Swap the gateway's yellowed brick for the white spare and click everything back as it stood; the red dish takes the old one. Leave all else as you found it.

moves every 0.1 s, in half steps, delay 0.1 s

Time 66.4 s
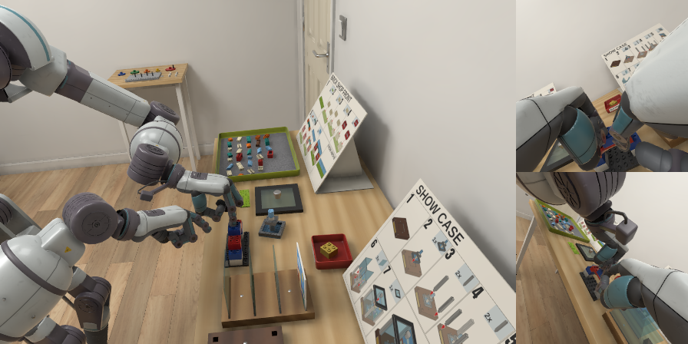C532 R445651408523597506575478562000t545595617i540635650m507550580e336637312 L472650435535593491407535495000t530445600i526440653m509446593e401627549

Li501506498
Li500502499
R510504499 Li501504498
R512506498 Li501504498
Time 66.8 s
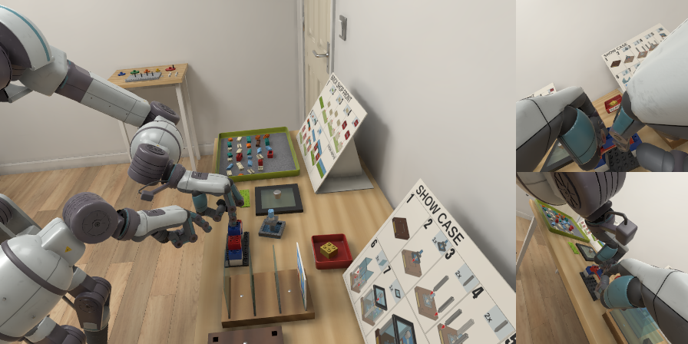C532 R445651408523597506575478562000t545595617i540636650m507550580e336637312 L472650435535593491407535495000t530445600i526442652m509446593e402627549

R512506498 Li501504499
Li502510496
Li501507498
Li501509496
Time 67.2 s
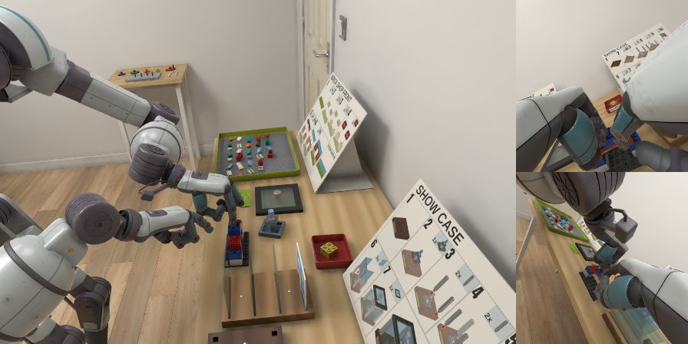C532 R446651408523597506575478562000t545595617i540636650m507550580e337637312 L472650435536593492407535494000t530445600i526443652m509446593e402627549

Li502510496
R509496495502500499500 L502544499i502513494
R522464477504502499500 L500520500
R537430458507504496500 L499494496i500513494e511492497
R546406445509506495500 L501466496i499512494e520484496
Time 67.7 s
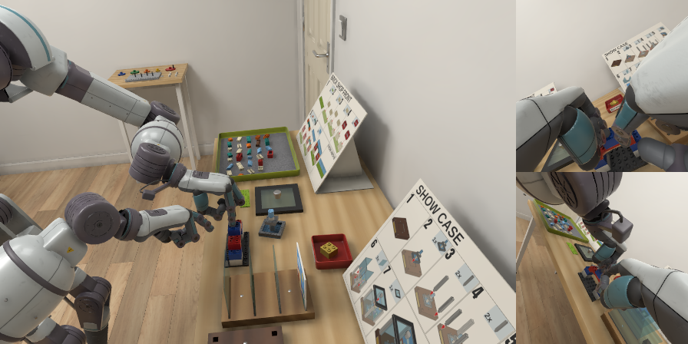C532 R449647406524597508576477561000t545595617i540636650m507550580e339634309 L472650435534594492406534495000t530446600i530449650m509446593e402626549

R542404446510506497500 L501438498501502502500i499507496e524476497
R539406449509504495500 L489418499493504506500i499498501e520474503
R534420454509504495500 L480410497488506508500i499495502e517472507
R522452470 L474410497484506511500i499494503e516474510
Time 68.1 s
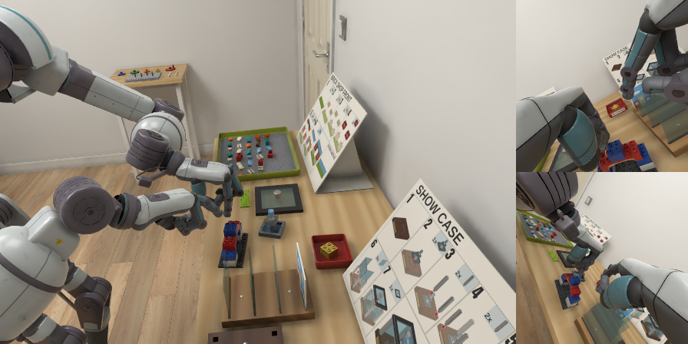C532 R457629396527596513577471557000t545595617i540636650m507550580e343628304 L472639434532594490405532496000t529447600i528452649m509446593e406623549

R511484488 L474420495484506511500i499497501e515480508
L482452495490506509500i499498501
L493484498i499498501
R498504501 Li500499501
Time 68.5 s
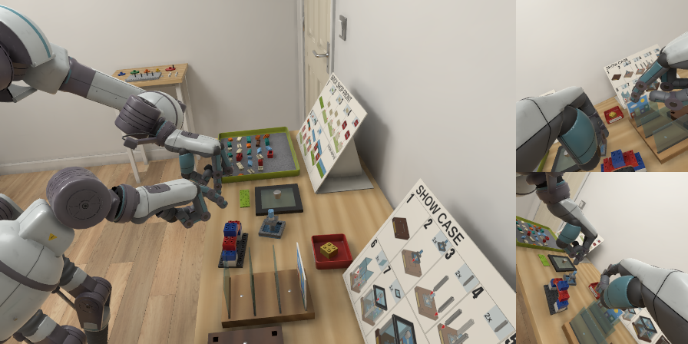C532 R460623393528595515577469556000t545595617i540636650m507550580e345625302 L467623433526595480403526497000t530446600i527444652m509446593e409619550

Li500498501
hold
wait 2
R496504501 L498502501
R494502500 L496502501
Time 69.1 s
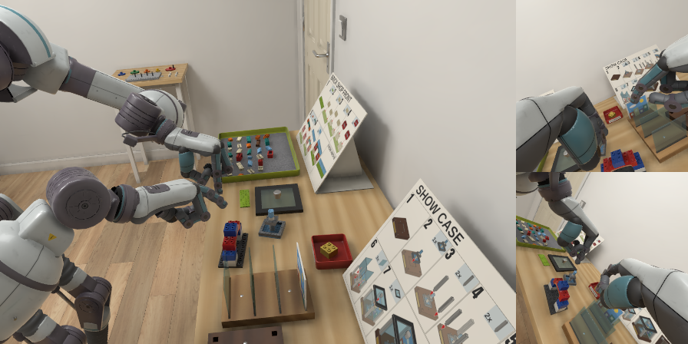C532 R460623393528595514577469556000t545595617i540636650m507550580e345625302 L467623433525595480403525497000t530446600i526440654m509446593e409618550

R494502500
hold
hold
hold
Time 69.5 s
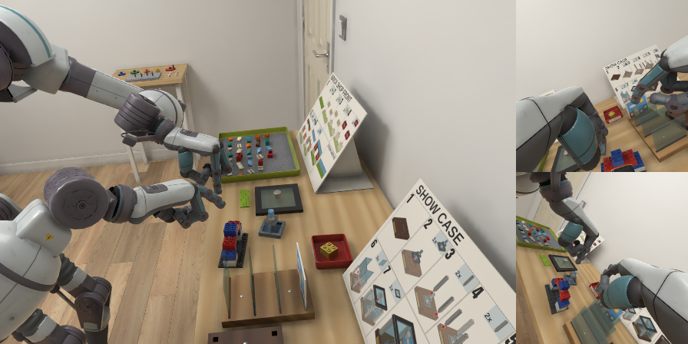C532 R459623393528595514577469556000t545595617i540636650m507550580e344625302 L466623433525595480403525497000t530446600i526440654m509446593e409618550

Li499499500
Lt500498510i498486503m499499507
Lt497513539i499463505m498493529
Lt494544553i502442502m497463553
Lt493565540i502444498m501433552
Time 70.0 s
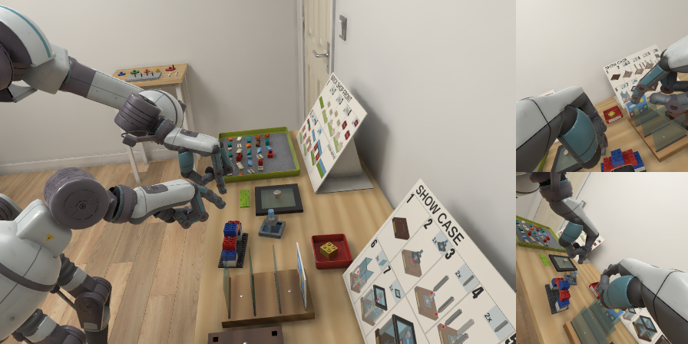C532 R459623393528595514577469556000t545595617i540636650m507550580e344625302 L466623433525595480403525497000t528449625i525421658m505444612e409618550

Lt495556515i502461495m501439532
Lt498529500i503480495m499457508
Lt499511498m498481500
Lm498490499
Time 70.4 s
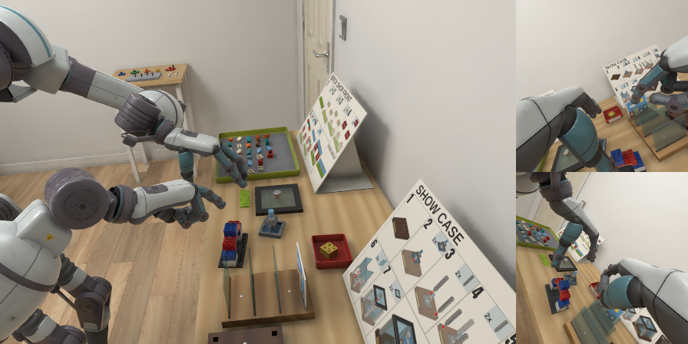C532 R459623393528595514577469556000t545595617i540636650m507550580e344625302 L466623433525595480403525497117t522512652i529375655m507374655e409619550

hold
Rt499492509i498500500m500499505
Rt496466529i495498502m500501528 Lt500501500
Rt489432538i492496503m499532563
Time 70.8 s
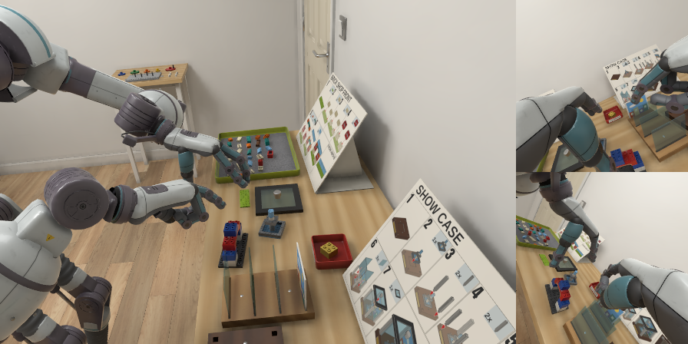C532 R459623393528595514577469556000t544586628i538636650m507548588e344625302 L466623433525595480403525497119t521514652i530375655m506369654e409619550

Rt483405526i492494503m498571566
Rt484432511m499569544
Rt486454496m499546512
Rt492480495m500523500
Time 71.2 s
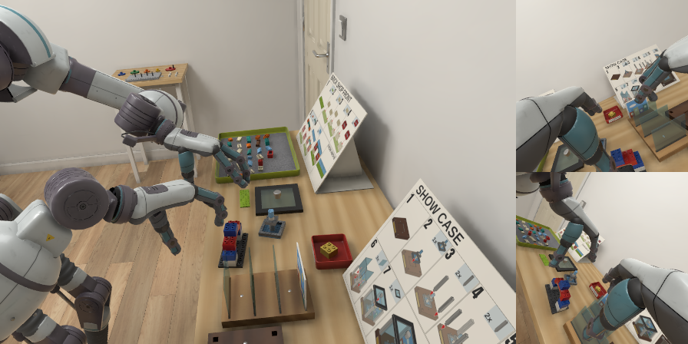C532 R459623393528595514577469556105t526498655i530630653m506618655e344625302 L466623433525595480403525497119t521514652i530375655m506369654e409619550

hold
Rm500508500
hold
hold
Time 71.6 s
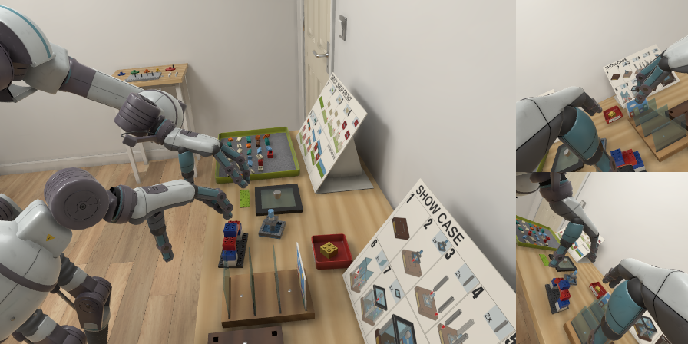C532 R459623393528595514577469556119t521487652i530630653m506630654e344625302 L466623433525595480403525497119t521514652i530375655m506369654e409619550

hold
hold
hold
hold
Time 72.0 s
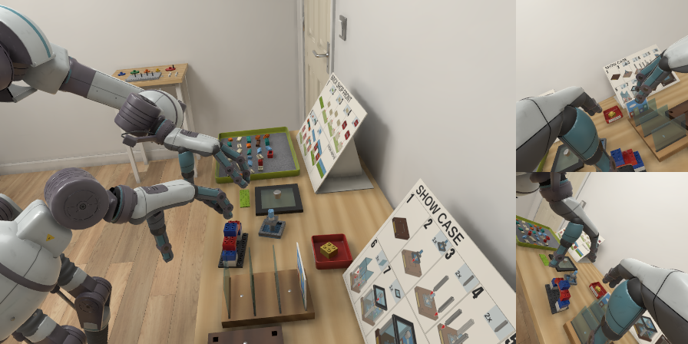C532 R459623393528595514577469556119t521487652i530630653m506630654e344625302 L466623433525595480403525497119t521514652i530375655m506369654e409619550

hold
hold
hold
hold
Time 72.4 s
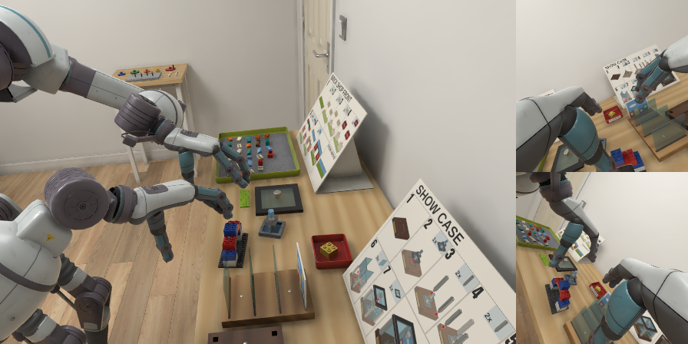C532 R459623393528595514577469556119t521487652i530630653m506630654e344625302 L466623433525595480403525497119t521514652i530375655m506369654e409619550

done
